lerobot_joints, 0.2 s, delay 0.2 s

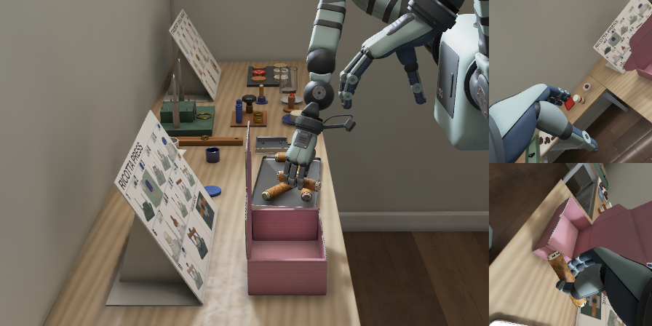R joints 122 24 31 124 13 13 -76, 417 -92 973, 8 -19 -98, 40 91 -14, 17, tips 13 24 104, 18 54 105, 3 54 105, -11 52 102. L joints 166 1 -84 98 -77 -37 -11, 335 467 1348, 0 0 -100, -100 0 0, 81, tips 13 10 103, 18 -89 104, 3 -89 105, -11 -90 102. Torso joints 840. Base. Camera 491 1387 1638, 3 -92 -39, -100 -3 -2
{"right_j1.pos": 122.3, "right_j2.pos": 23.7, "right_j3.pos": 31.0, "right_j4.pos": 123.9, "right_j5.pos": 13.0, "right_j6.pos": 12.9, "right_j7.pos": -76.1, "right_grip.pos": 21, "right_thumb_x.pos": 12.9, "right_thumb_y.pos": 24.2, "right_thumb_z.pos": 104.3, "right_index_x.pos": 17.9, "right_index_y.pos": 54.2, "right_index_z.pos": 105.0, "right_middle_x.pos": 3.4, "right_middle_y.pos": 53.6, "right_middle_z.pos": 104.5, "right_ring_x.pos": -10.9, "right_ring_y.pos": 51.9, "right_ring_z.pos": 102.3, "left_j1.pos": 165.6, "left_j2.pos": 1.2, "left_j3.pos": -84.4, "left_j4.pos": 97.8, "left_j5.pos": -77.5, "left_j6.pos": -37.3, "left_j7.pos": -11.3, "left_grip.pos": 100, "left_thumb_x.pos": 12.6, "left_thumb_y.pos": 10.3, "left_thumb_z.pos": 103.3, "left_index_x.pos": 17.7, "left_index_y.pos": -89.0, "left_index_z.pos": 104.3, "left_middle_x.pos": 3.4, "left_middle_y.pos": -89.5, "left_middle_z.pos": 105.3, "left_ring_x.pos": -10.5, "left_ring_y.pos": -90.1, "left_ring_z.pos": 102.1, "t1.pos": 839.9, "forward.pos": 0.0, "left.pos": 0.0, "turn_left.pos": 0.0}

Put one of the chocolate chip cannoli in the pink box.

{"right_j1.pos": 118.2, "right_j2.pos": 10.0, "right_j3.pos": 36.5, "right_j4.pos": 108.1, "right_j5.pos": 12.3, "right_j6.pos": -2.3, "right_j7.pos": -81.7, "right_grip.pos": 3, "right_thumb_x.pos": 12.5, "right_thumb_y.pos": 33.8, "right_thumb_z.pos": 102.0, "right_index_x.pos": 17.7, "right_index_y.pos": 48.7, "right_index_z.pos": 103.6, "right_middle_x.pos": 3.4, "right_middle_y.pos": 51.5, "right_middle_z.pos": 103.9, "right_ring_x.pos": -10.7, "right_ring_y.pos": 49.5, "right_ring_z.pos": 101.5, "left_j1.pos": 165.6, "left_j2.pos": 1.2, "left_j3.pos": -84.4, "left_j4.pos": 97.8, "left_j5.pos": -77.5, "left_j6.pos": -37.3, "left_j7.pos": -11.2, "left_grip.pos": 100, "left_thumb_x.pos": 12.6, "left_thumb_y.pos": 10.3, "left_thumb_z.pos": 103.3, "left_index_x.pos": 17.7, "left_index_y.pos": -89.0, "left_index_z.pos": 104.3, "left_middle_x.pos": 3.4, "left_middle_y.pos": -89.5, "left_middle_z.pos": 105.3, "left_ring_x.pos": -10.5, "left_ring_y.pos": -90.1, "left_ring_z.pos": 102.1, "t1.pos": 839.8, "forward.pos": 0.0, "left.pos": 0.1, "turn_left.pos": 0.0}
